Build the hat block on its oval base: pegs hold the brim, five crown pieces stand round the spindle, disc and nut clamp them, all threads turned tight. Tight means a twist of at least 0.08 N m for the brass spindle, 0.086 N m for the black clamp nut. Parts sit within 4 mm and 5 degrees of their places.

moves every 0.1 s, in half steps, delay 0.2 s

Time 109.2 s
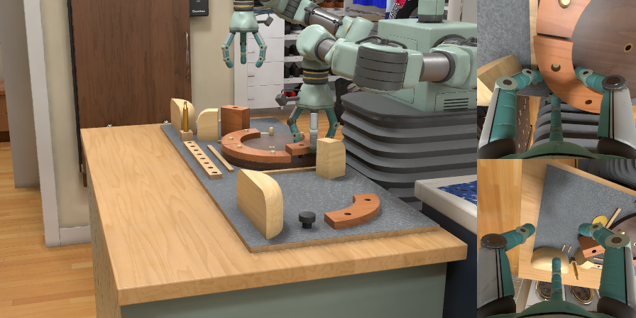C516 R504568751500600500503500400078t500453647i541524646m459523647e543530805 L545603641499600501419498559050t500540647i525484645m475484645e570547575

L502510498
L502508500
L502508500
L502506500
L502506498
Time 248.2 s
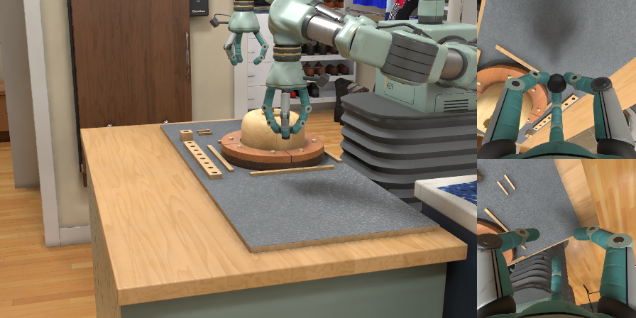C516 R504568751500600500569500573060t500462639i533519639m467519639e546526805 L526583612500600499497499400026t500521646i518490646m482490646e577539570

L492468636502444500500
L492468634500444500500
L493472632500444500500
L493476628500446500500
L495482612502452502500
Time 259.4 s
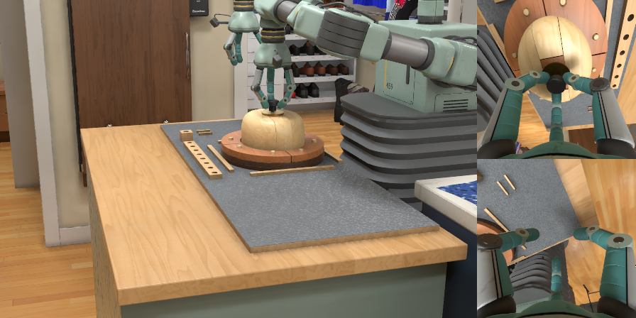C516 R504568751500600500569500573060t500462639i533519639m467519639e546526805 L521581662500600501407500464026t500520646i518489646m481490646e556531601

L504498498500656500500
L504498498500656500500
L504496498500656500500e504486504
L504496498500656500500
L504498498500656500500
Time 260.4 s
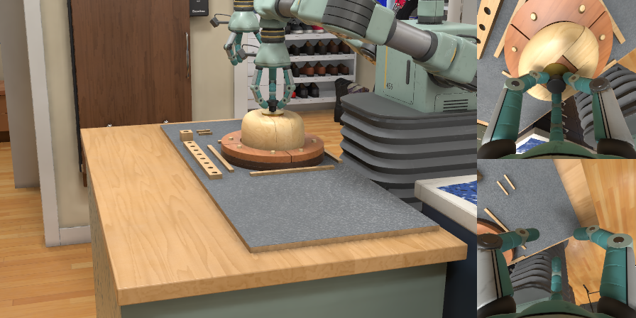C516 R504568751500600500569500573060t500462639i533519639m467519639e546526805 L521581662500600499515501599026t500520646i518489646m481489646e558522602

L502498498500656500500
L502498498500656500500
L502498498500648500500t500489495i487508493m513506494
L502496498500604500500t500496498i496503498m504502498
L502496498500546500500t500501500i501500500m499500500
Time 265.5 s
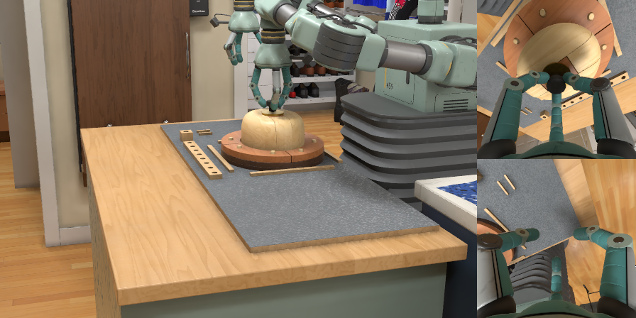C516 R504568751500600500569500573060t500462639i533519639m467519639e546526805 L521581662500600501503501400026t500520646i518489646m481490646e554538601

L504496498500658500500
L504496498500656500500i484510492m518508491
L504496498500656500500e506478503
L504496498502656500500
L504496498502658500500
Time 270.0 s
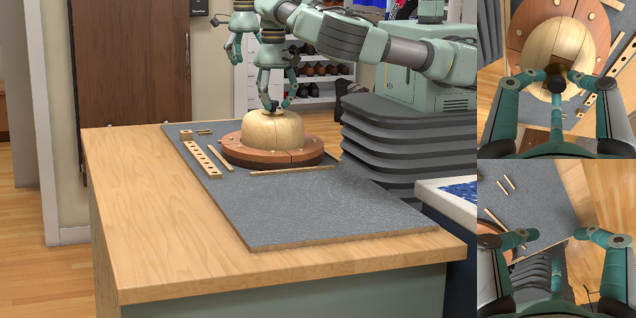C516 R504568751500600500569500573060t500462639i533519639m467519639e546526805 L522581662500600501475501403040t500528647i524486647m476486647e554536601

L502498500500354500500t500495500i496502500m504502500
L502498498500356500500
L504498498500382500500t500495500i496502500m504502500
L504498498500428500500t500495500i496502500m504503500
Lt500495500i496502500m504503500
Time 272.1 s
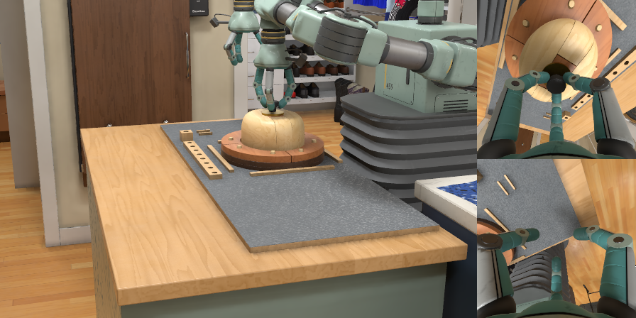C516 R504568751500600500569500573060t500462639i533519639m467519639e546526805 L521581662500600500467500405026t500520646i518490646m481490646e554535601

L504496498500646500500
L504498498500646500500
L504498498500646500500
L504496498500646500500
L504496498500646500500
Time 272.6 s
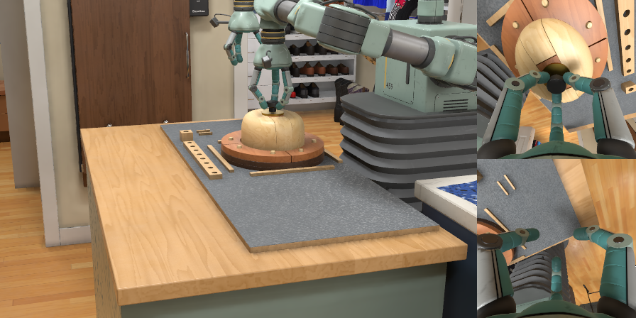C516 R504568751500600500569500573060t500462639i533519639m467519639e546526805 L521581662500600500402500479026t500521646i518490646m481490646e556530601

L504496498500646500500
L504498498500646500500
L504498498500646500500
L504498498500646500500
L504498498500646498500
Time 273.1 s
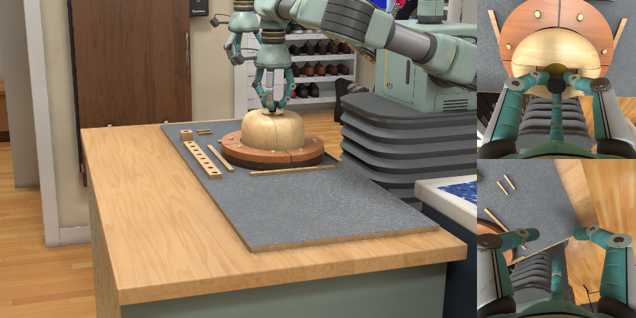C516 R504568751500600500569500573060t500462639i533519639m467519639e546526805 L521582662500600500440500580026t500521646i518490646m481490646e558524601

L504496498500646500500
L504498498500646500500e502494504
L504498498500646500500
L504498498500646500500
L502496498500648500500
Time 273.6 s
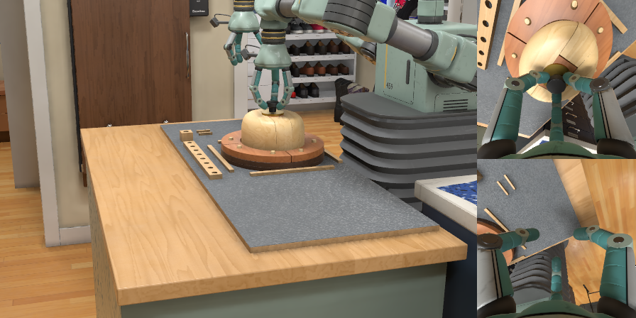C516 R504568751500600500569500573060t500462639i533519639m467519639e546526805 L521582662500600500538500593026t500520646i518490646m482490646e559521602

L502498498500648500500
L502498498500646500500
L502498498500638500500t500489496i488508494m513507494
L502496498500598500500t500496498i496503498m505502498
L502498498500544500500t500501500i501500500m499500500
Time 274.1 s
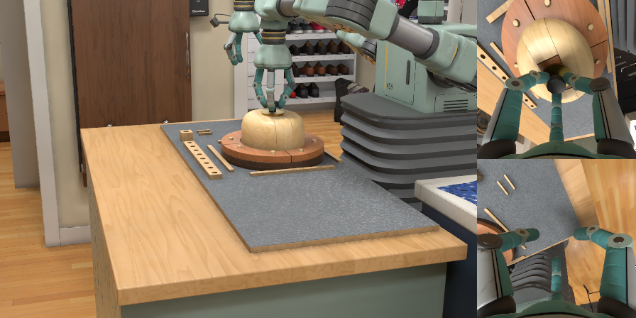C516 R504568751500600500569500573060t500462639i533519639m467519639e546526805 L521582662500600500597500525026t500520646i518490646m481490646e559519602

L502498498500468500500t500502500i502499500m498499500
L502498498500408500500t500503500i502498500m497499500
L502498498500368500500t500504500i503498500m497498500
L502498498500354500500t500505500i503498500m497498500e492518497
L504498498500352500500t500503500
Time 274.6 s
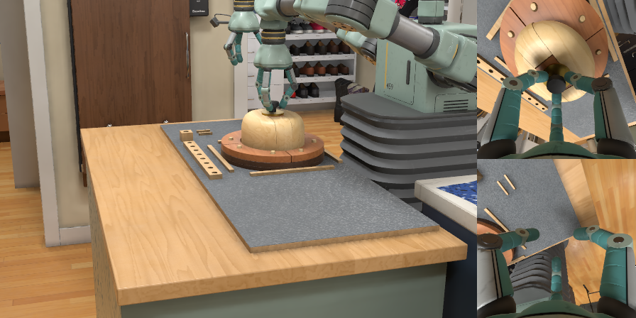C516 R504568751500600500569500573060t500462639i533519639m467519639e546526805 L521582662500600500597500522032t500524647i521488646m479488647e560518603

L504498498500350500500
L504498498500350500500i501499500
L504498498500350500500
L502496498500350500500
L502496498500350500500
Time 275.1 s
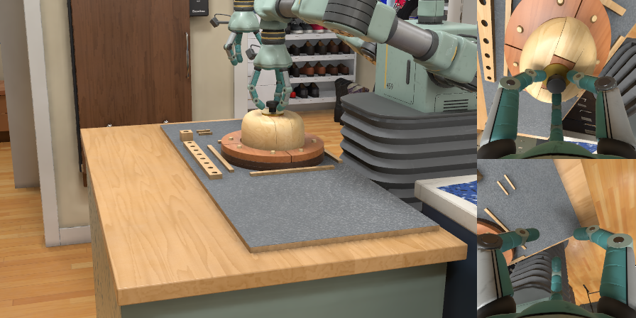C516 R504568751500600500569500573060t500462639i533519639m467519639e546526805 L521582662500600500529500596039t500528647i524486646m476487647e559521602

L502498498500350500500e492522497
L502498498500350500500
L504498498500350500500
L504498498498350500500
L504498500498352500500
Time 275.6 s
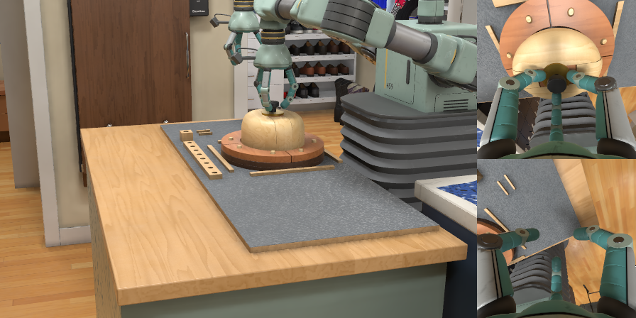C516 R504568751500600500569500573060t500462639i533519639m467519639e546526805 L521582662500600500423500564039t500527647i524486647m476486647e557525601

L502498500500352500500e490528501
L502498500500352500500
L502498498500350500500
L502498498500350500500
L504498498500350500500
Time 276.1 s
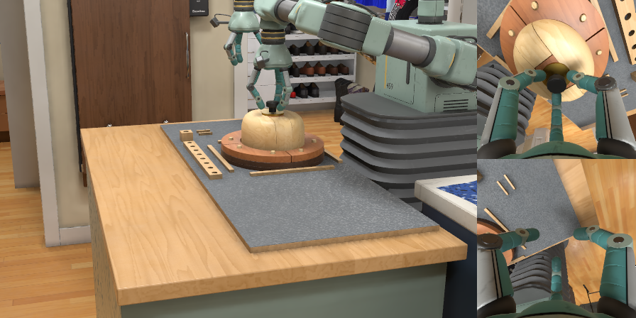C516 R504568751500600500569500573060t500462639i533519639m467519639e546526805 L521582662500600500406501465039t500527647i524486647m476486647e556530601

L504498498500350500500e490534501
L504498498500350500500
L502498498500350500500
L502498498500350500500t500496500i497502500m504502500
L502498498500350500500t500495500i496502500m505502500
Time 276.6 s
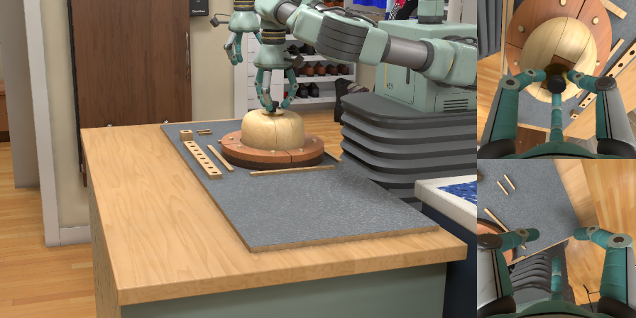C516 R504568751500600500569500573060t500462639i533519639m467519639e546526805 L522582662500600501474501403039t500527647i524486647m476486647e555535600

L504498500500358500500t500495500i496502500m505502500
L504498500500400500500t500495500i496502500m505503500
L504498500500448500500t500495500i496503500m505503500
L504496498500486500500t500500499i496503500m500501500
Lt500496498i496502498m505504497
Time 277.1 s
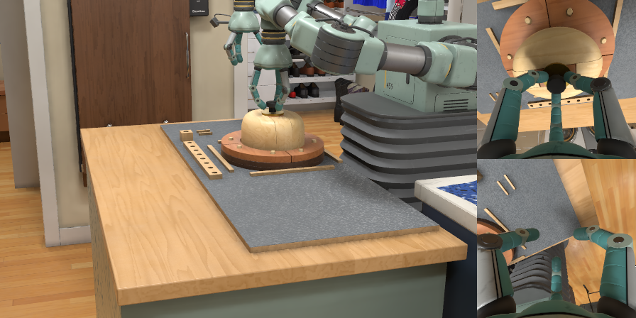C516 R504568751500600500569500573060t500462639i533519639m467519639e546526805 L521582662500600500562500422029t500522647i520488647m481488647e553541601

Lt500490496i489506495m512508494
L502498498t500488495i488507493m515509492
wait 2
L502498498500544500500t500490496
L502498498500588500500e502484502
L502496498500624500500
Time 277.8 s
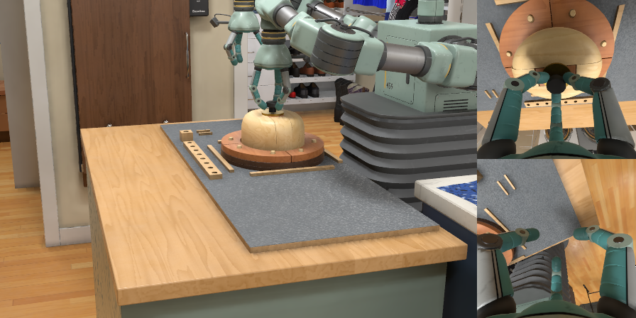C516 R504568751500600500569500573060t500462639i533519639m467519639e546526805 L521582662500600500564500423026t500521646i518489646m482489647e553541601

L504496498500636500500t500489496i487508494
L504496498500638500500t500488495i486509493m516510492
L504498498500638500500t500486494i484509492m518511491
L504498498502638500500i483510491m519511490
L504498498502638500500
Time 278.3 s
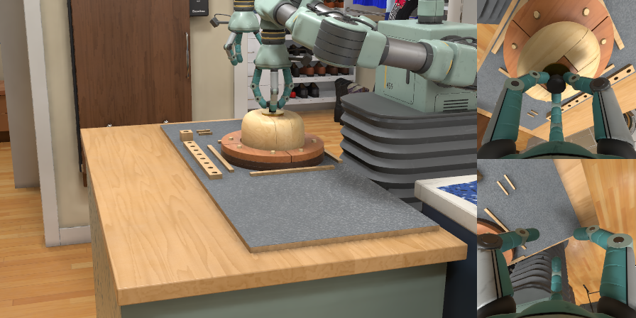C516 R504568751500600500569500573060t500462639i533519639m467519639e546526805 L521582662500600500484500401026t500521646i518489646m482489647e554535601

L504498498502640500500i484510491e504482502
L504498498500640500500
L504498500500640500500
L504498498500636500500
L504498498500628500500
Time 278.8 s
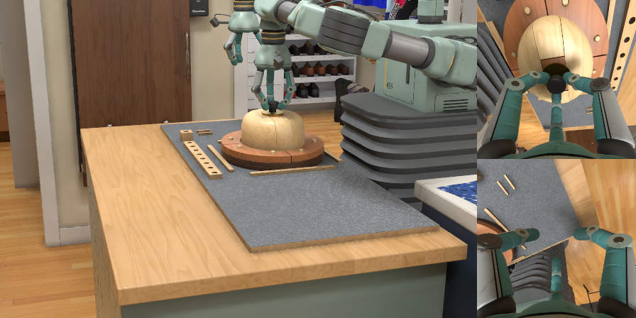C516 R504568751500600500569500573060t500462639i533519639m467519639e546526805 L521582662500600500409500459026t500521646i518489646m482489647e556530601

L504498498500616500500
L504498498500608500500
L504498498500604500500
L504498498500602500500t500488495i486508493m516509492
L504498498500602500500t500486494i484509492m518510491
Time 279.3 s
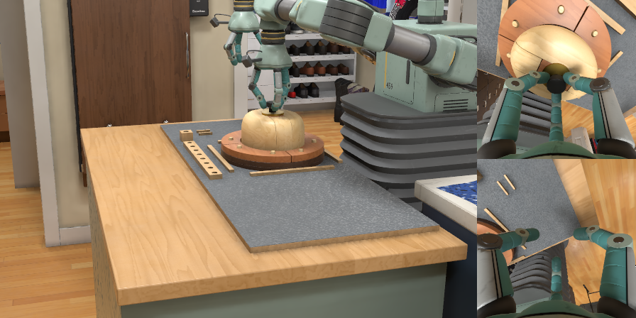C516 R504568751500600500569500573060t500462639i533519639m467519639e546526805 L521582662500600500409500542026t500521646i518490646m482489647e557526601

L504498498500602500500i484510491m519510490
L504498498500602500500
L504498498500602500500
L504498498500602500500e500498504
L502498498500602500500
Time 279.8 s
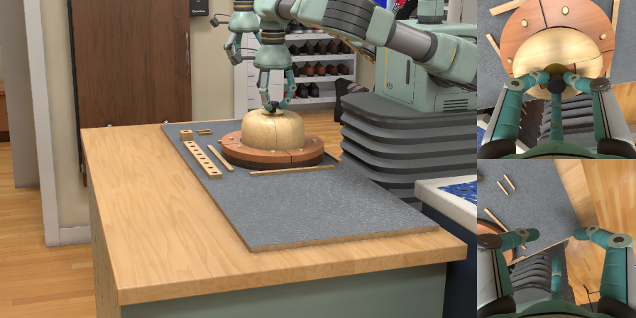C516 R504568751500600500569500573060t500462639i533519639m467519639e546526805 L521582662500600500460500592026t500521646i518489646m482489647e558523602

L504498498500602500500
L504498498500602500500
L504498498500496500500
L502498498500464500500
hold
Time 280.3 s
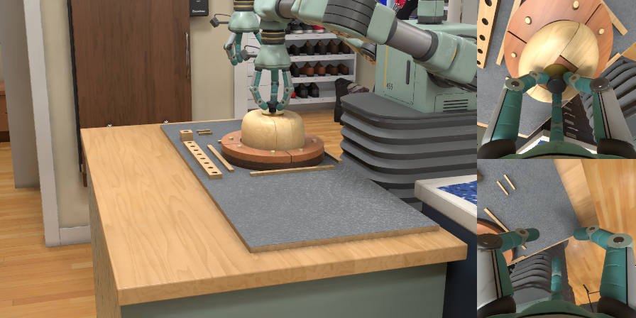C516 R504568751500600500569500573060t500462639i533519639m467519639e546526805 L521582662500600500529500596026t500521646i517488646m481491647e558521602

hold
hold
L500498498500512500500
L500498498500524500500i481508491m516511491
L500498498500536500500
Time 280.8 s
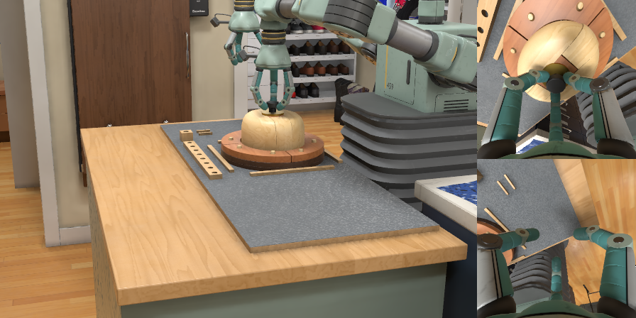C516 R504568751500600500569501573060t500462639i533519639m467519639e546526805 L522582662500600500508500600026t500521646i520491646m484488646e558522602

L500498498500538502500
L502498498500540502500
L502498498500538502500
L502498498500528500500i485512491m520508490
hold
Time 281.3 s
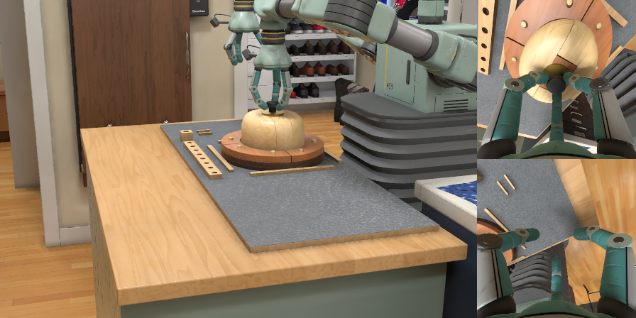C516 R504568751500600500569500573060t500462639i533519639m467519639e546526805 L521582662500600500529500596026t500521646i517488646m481491647e559521602

Li487514492m521506490
hold
hold
Lt500493497i493507496m511503496
Lt500499500i499500500m500501500
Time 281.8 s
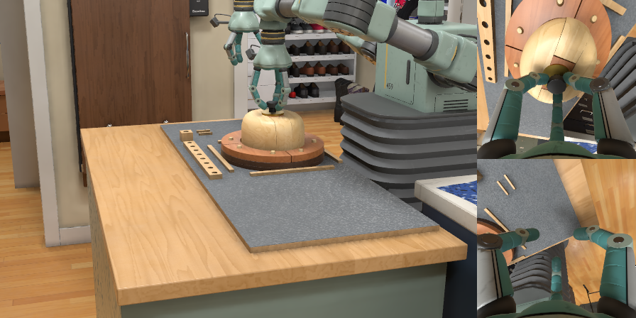C516 R504568751500600500569500573060t500462639i533519639m467519639e546526805 L521582662500600500540500592026t500521646i517488646m481491647e559521602

Lt500501500i501499500m499500500
L504498498t500503500i502499500m498499500
Lt500503500i503499500m497498500
Lt500504500i505499500m496497500
Lm498497500
Li503500500
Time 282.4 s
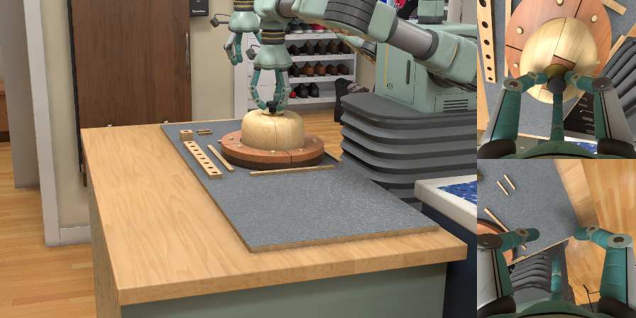C516 R504568751500600500569500573060t500462639i533519639m467519639e546526805 L521582662500600500540500592032t500524647i519486646m478490647e559521602

Lm501498499
Li501501500
L502486498
L502464498
L505450492
L512448479
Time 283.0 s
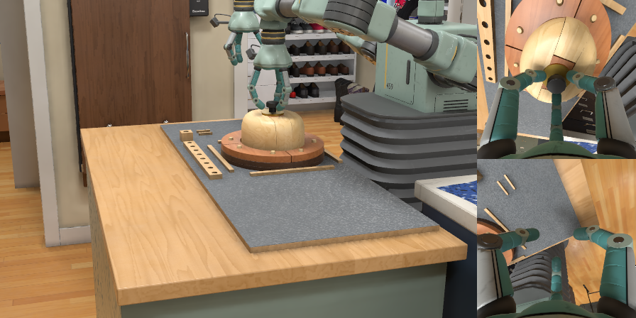C516 R504568751500600500569500573060t500462639i533519639m467519639e546526805 L521580662500600500540500592038t500527647i523486646m477487646e559520602

L521456452
L530462421
L541464394
L549466374
L554468365
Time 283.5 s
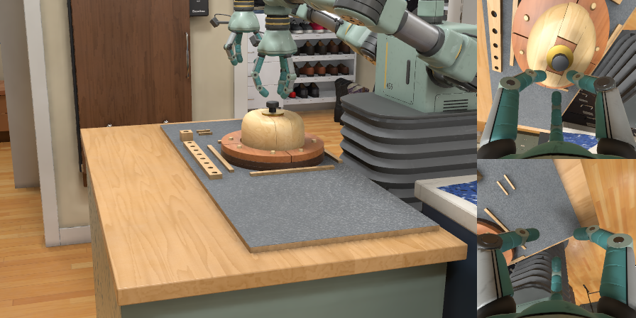C516 R504568751500600500569501573060t500462639i533519639m467519639e546526805 L524572654500600500540500591038t500527647i523486646m477486646e564515598

L554470363
L551474373
L544478386
L536482407500500500500
L527486430
